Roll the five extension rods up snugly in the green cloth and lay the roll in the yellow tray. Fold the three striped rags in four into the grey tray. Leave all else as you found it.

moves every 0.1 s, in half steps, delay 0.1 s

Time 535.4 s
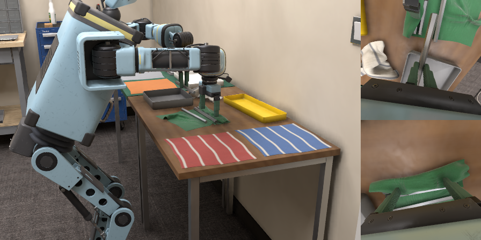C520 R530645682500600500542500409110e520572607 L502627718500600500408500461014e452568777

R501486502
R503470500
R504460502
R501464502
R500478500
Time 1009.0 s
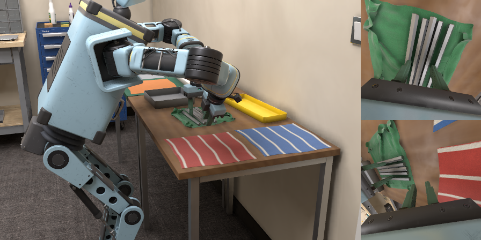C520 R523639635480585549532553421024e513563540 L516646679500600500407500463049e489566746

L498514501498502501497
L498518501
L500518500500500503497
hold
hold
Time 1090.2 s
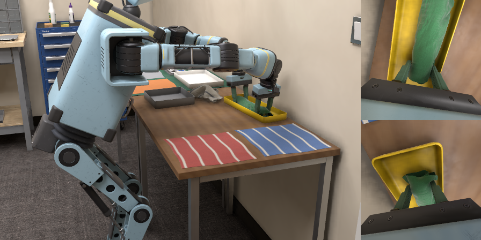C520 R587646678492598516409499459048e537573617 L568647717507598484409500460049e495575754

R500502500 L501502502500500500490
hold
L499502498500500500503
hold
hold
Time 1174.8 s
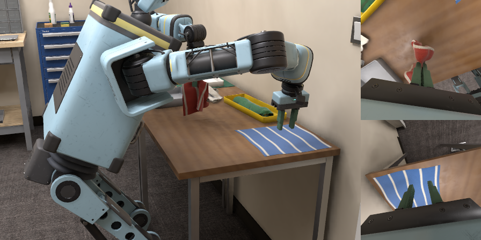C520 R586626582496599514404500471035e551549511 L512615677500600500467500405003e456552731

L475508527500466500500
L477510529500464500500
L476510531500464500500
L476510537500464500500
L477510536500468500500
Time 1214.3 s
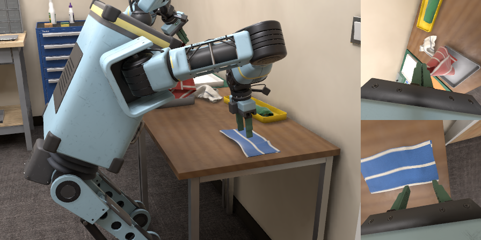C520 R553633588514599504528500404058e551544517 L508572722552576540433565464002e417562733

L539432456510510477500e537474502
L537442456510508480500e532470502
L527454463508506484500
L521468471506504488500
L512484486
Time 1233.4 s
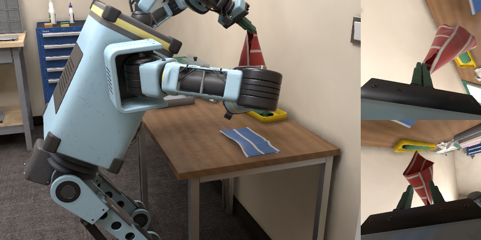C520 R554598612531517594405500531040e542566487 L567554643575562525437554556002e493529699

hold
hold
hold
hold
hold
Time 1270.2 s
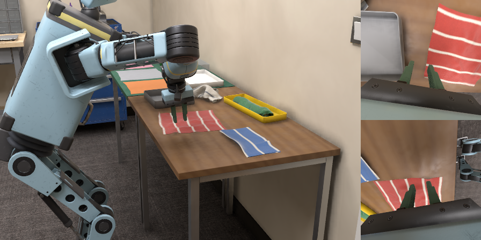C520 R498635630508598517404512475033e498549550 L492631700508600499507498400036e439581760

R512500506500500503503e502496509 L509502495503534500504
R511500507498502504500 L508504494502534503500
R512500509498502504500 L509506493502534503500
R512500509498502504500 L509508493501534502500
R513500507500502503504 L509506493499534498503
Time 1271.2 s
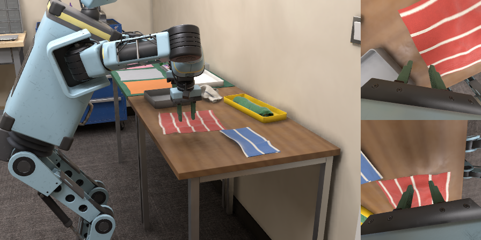C520 R504636634503599515403506478044e500550556 L497634696506600495446499416046e443581757

R511506507500502503500 L509510493499534498500
R511506507500502503500 L508510491497534500500
R512506509498502501504 L508510491496534498504
R512506509498502501500 L511510491498534497500
R510508510500502503500 L509510493499534498500
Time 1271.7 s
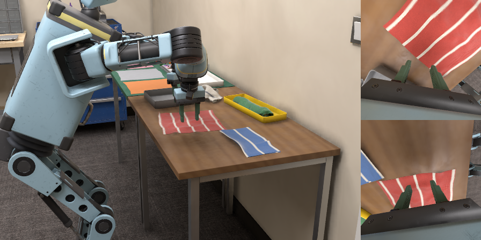C520 R507637636501599514402504480048e501551558 L499637694505600491422499437050e444582755

R509510508500502503500 L508512491499534498500
R511510507498502501504 L508512491499534498500
R512508509498502501500 L508512491499534498500
R510508510500502503500 L508512491499534498504
R509508508500502503500 L508512491499532498500
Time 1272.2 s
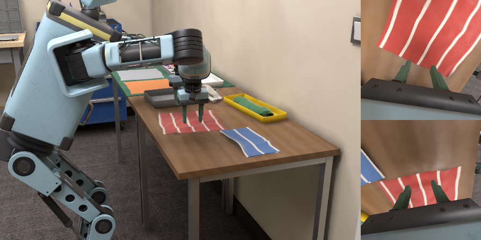C520 R510640638499599513402501482052e502554561 L501640691503599489406499465050e446584753

R508508507500502503500 L508512494499528498500
R507506505498502501500 L506510495499522498500
R505504503498502501503 L502506496500516500500
L500502497
hold
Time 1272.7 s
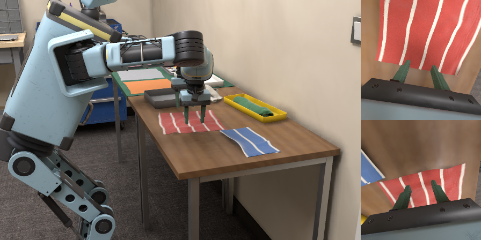C520 R512641639497599512401499483055e503555563 L503642690502599488402499483054e447585751

hold
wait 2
R501514502e501498504 L502512499
R501526502 L502526496
R501532502 L502532496500502500500
R501528502500500497500 L503528498e499504498
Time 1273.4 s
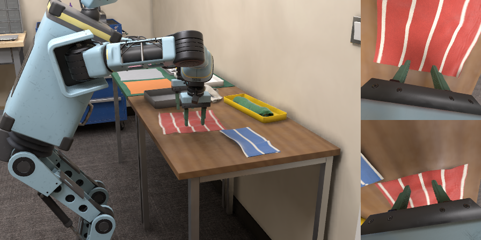C520 R512645640497599512401499483055e503556565 L503646689501599488402499483054e447587750

R500518500 L500518497e499502498
hold
hold
hold
R500502500 L500502500
R500504500 L500504500
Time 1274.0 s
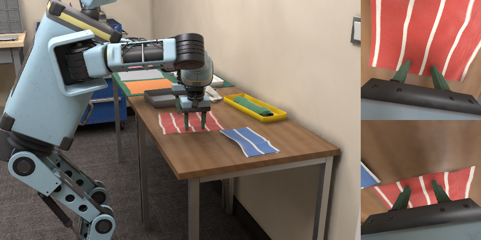C520 R512648640499599512401501483055e504557566 L503649689502599488401500483054e447587750

R500506500 L500508500
R500508500500500500497 L500508500
R500510500 L500510500
hold
hold
R500508500
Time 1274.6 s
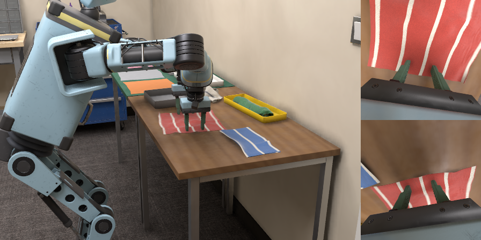C520 R512648640499599512401501483052e504558566 L503650689502599488401500483054e447587750

hold
R500508500501500502503
hold
hold
R500508500500500500497
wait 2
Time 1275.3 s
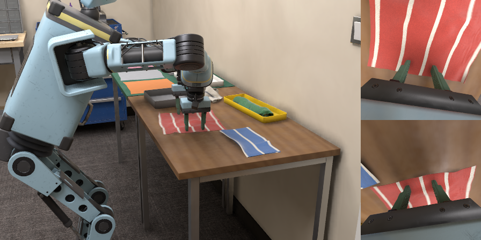C520 R512648640499599513401501483052e504558566 L503650689502599488401500483054e447587750

R500508500498500501493 L500508500500500500490
L500508500500500500490
hold
hold
R500508500500500500492 L500508500500500500494
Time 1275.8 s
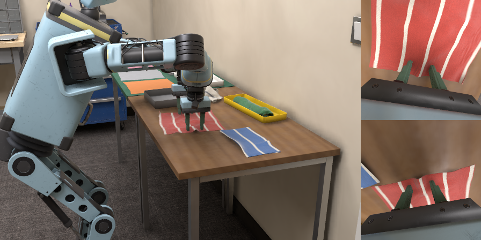C520 R512648640499599512401501483045e504558566 L503650689502599488401500483044e447587750

hold
hold
hold
R502508499501500502492 L501508502498500501490
L501506502498500501490
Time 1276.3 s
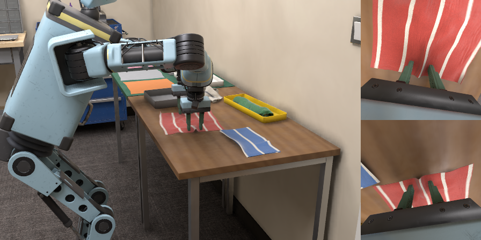C520 R512648640499599512401501483030e504558566 L503650689501599488401499483028e447588750

L501508502500500500503
hold
R499508498500500500492 L498508501500500500490
L498508501500500500490
hold
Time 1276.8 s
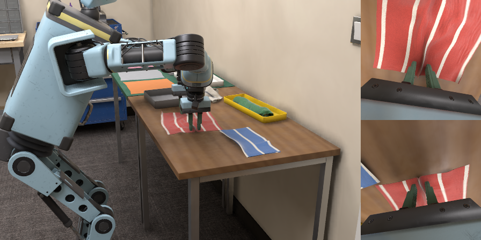C520 R512648640499599513401501483022e504558566 L503650689502599487401500483022e447588750

hold
R500508497498500501492 L501508502500500500493
hold
hold
hold
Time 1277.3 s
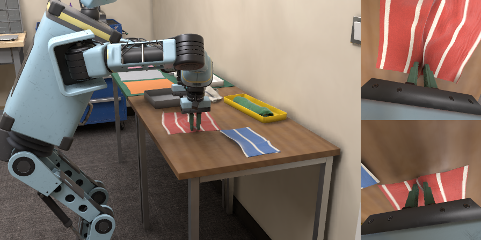C520 R512648640499599512401501483014e504558566 L503650689502599487401500483015e447588750

R500508500500500500494 L500508500500500500493
hold
R499508498498500501495 L501508502500500500495
hold
hold
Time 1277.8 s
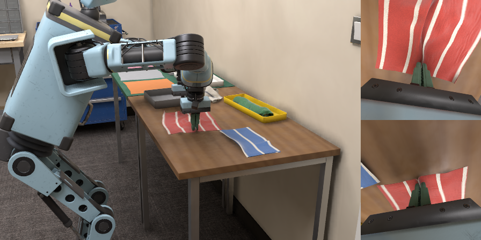C520 R512648640499599512401501483003e504558566 L503650689502599487401500483002e447588750

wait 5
R502500499500498503500 L500500503501498502500
R503492498 L500490503
R504480499 L501478502
R506470501 L502468503500498500500
R508464501500498500500 L504464505
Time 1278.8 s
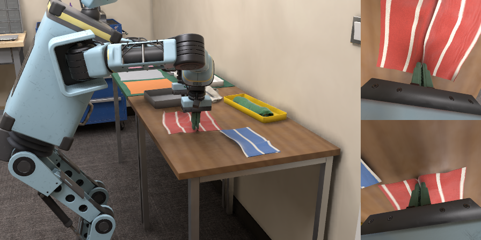C520 R513646640498599512402500482003e503556565 L503646689502599488402499482002e447586750

R513462500500496500500 L507462505500498500500
R517458502 L508460504500496500500
R519456505501496502500 L511456507500496500500
R522454508501496502500 L515454509500496500500
R526454510500494500500 L519454511500494500500
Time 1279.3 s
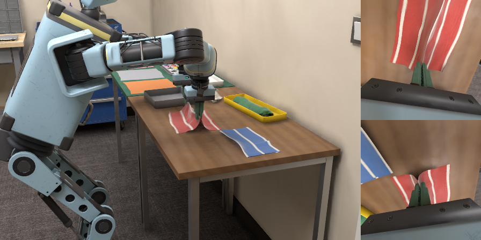C520 R517634641497599513402499479003e503552564 L505635691502599488402500480002e448580751

R530456512500494500500 L521454511500494500500
R533456512500496500500 L523456513498496501500
R535460513500496500500e498484514 L527458512499496498500
R538462516502496499500e500488520 L528462513499496498500
R539468518502496499500e502494522 L532468515500496500500
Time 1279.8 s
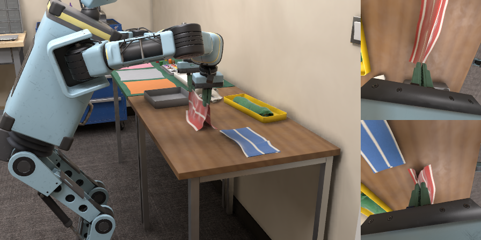C520 R525623644496599513403499475003e502549567 L512624694503599487403500475002e450575750

R541472516502496499500e502496522 L535472516500496500500
R540480515500496500500e501498524 L534480514500496500500
R538486516500496500500 L533486512500496497500
R535492516500498497500 L531492514
R533494512502498496500 L528492513502498496500
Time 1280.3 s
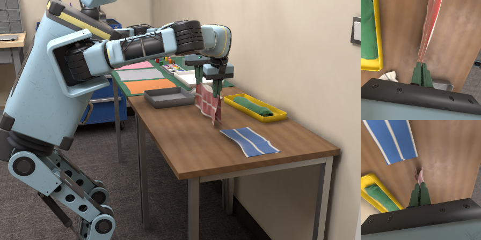C520 R535617649496599513404500472003e503549574 L521618698504599487404500472002e454571746

R526498510502498496500 L523496510502498496500
R521498507 L518498506501498494500
R511498504500500497500 L511500504
R503500500
R496508498500498497500 L496508498502500499500
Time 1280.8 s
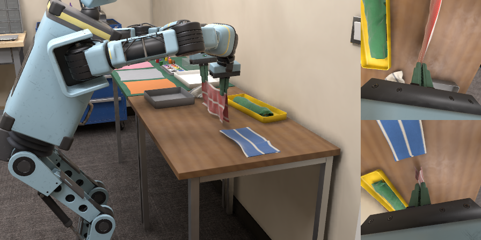C520 R541616651499599514404503471003e503550577 L525617700507599488404503471002e454571745

R490516497501500494500 L490516497502500496500
R488520497502500493500 L488522497502500493500
R486520495502500493500 L485522497502500493500
R485522494502500493500 L482522494502500493500
R479526493503500490500 L481524495501500492500
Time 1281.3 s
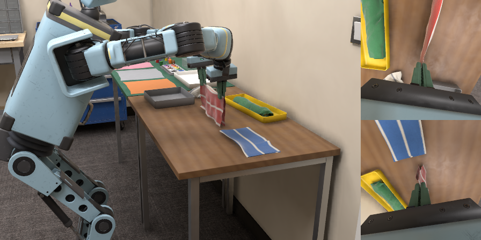C520 R538620650504599516405508471003e503550573 L522621699512599490405508471002e451574748

R477524493503500490500 L479524493503500490500
R474524493503500490500 L475526494503500490500
R473524491504500489500 L473524491503500490500
R471524492504500489500 L471524492503500488500
R470524491504500489500e496492485 L470524491503500488500
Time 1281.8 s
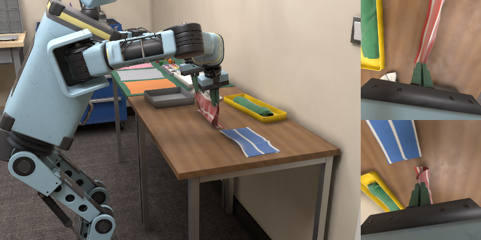C520 R531627648513597519406518472003e503550567 L516628697521597492406518472002e446577754

R467524490503500488500 L468524492503500488500
R467524490503500488500 L467524490503500488500e481508518
R467526490505500486500 L467524490505500486500
R469526489505500486500 L468528492505498486500
R469528489503500485500 L468530492505500486500
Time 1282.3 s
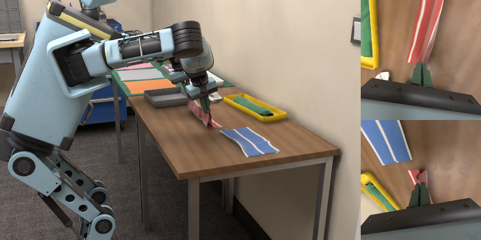C520 R523634645525594522409530473003e502549564 L507634695533594495409530473002e441581758

R467526490503500485500 L468526492505500486500
R467526490503500485500 L468524492506500485500
R470524491503500485500 L470524491505500483500
R470524491505500483500 L470524491505500483500
R470522491505500483500 L470524491503500485500
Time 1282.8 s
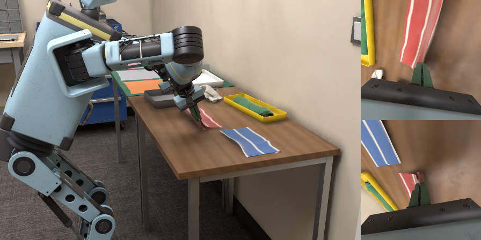C520 R514640643538589525414544474003e503554562 L499641692546589499414544474002e437587760

R471520492505500483500 L471522492505500483500
R474518493503500485500e504528502 L471520492505500483500
R474518493505500486500e504526505 L474516493505500486500
R474514493505500486500 L474514493503500488500
R477510493503500488500 L477512493504498489500
